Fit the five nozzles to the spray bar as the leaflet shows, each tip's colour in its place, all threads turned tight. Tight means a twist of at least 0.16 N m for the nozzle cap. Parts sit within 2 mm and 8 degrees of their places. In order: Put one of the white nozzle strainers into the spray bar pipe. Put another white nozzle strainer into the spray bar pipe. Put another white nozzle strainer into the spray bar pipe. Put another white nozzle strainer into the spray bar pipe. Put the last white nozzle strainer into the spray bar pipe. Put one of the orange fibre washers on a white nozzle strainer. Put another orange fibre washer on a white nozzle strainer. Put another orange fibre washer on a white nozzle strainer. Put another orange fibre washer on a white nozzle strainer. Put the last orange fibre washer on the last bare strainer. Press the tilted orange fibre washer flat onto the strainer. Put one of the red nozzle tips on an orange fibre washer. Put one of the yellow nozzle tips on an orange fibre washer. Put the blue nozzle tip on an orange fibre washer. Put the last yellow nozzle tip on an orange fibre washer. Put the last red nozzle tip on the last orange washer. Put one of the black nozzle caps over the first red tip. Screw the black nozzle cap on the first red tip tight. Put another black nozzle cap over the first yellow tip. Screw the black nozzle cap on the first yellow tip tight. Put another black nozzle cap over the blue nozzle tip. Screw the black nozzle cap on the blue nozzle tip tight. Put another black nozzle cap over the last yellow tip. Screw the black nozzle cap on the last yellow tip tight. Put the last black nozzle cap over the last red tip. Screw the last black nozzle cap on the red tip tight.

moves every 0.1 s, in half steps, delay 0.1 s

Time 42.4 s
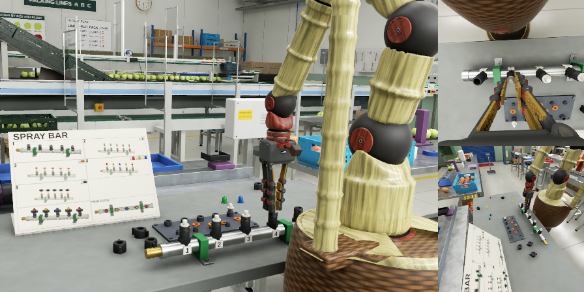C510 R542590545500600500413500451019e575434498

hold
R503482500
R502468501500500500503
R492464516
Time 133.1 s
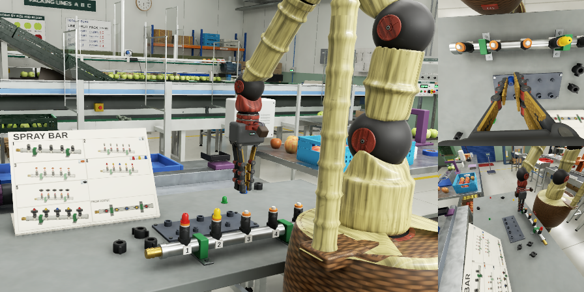C510 R522579554500600501413501451015e570433499

R499486419
R501496442
R501508470497500500500
R500516490
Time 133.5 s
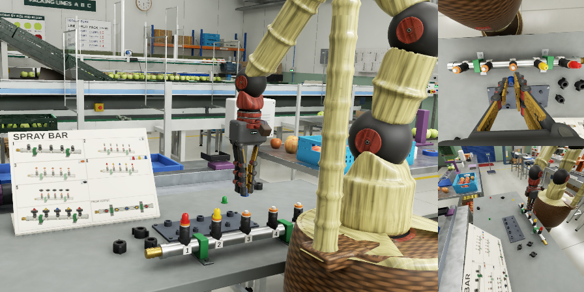C510 R521578538500600501413500451015e574431492

R501514498
R503508500
hold
hold
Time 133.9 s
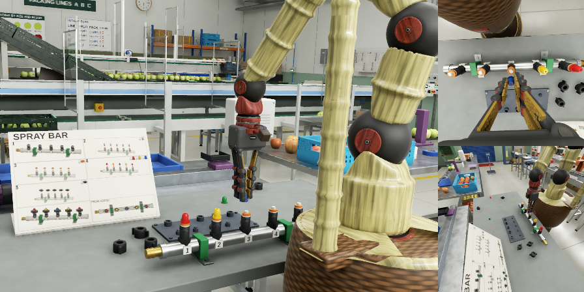C510 R521581538500600500413500451015e572432494

hold
hold
hold
hold
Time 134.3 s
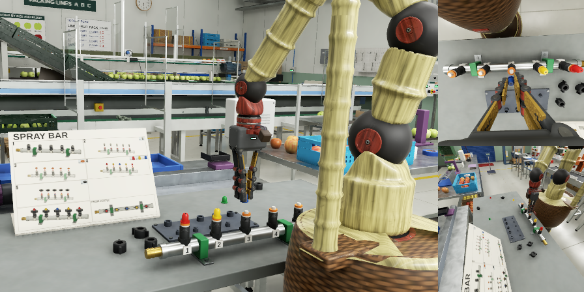C510 R521581538500600500413500451015e572432494

R503498500
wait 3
R506502492
R511508486
R512512482
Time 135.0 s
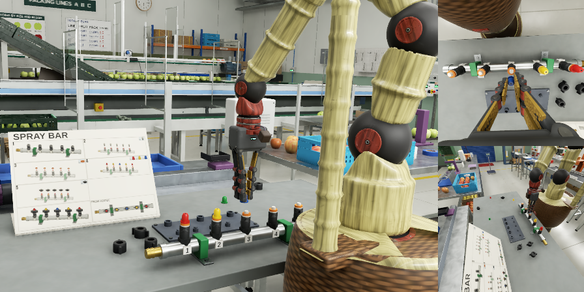C510 R522582537500600500413500451015e572432493

R508512484
R506510489
R505510494
R505510497
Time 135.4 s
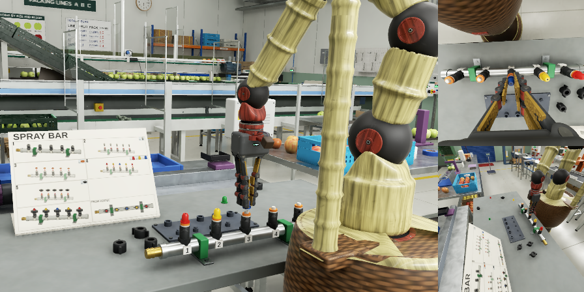C510 R523585534500600500413500451015e571433494

R504510498
R503510500
R501510498
hold
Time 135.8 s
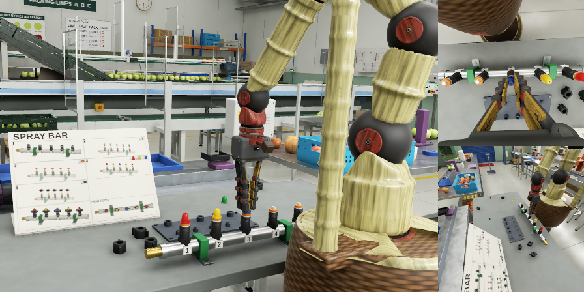C510 R523587534500600500413500451015e570434495

hold
R504502498500500500510
hold
hold
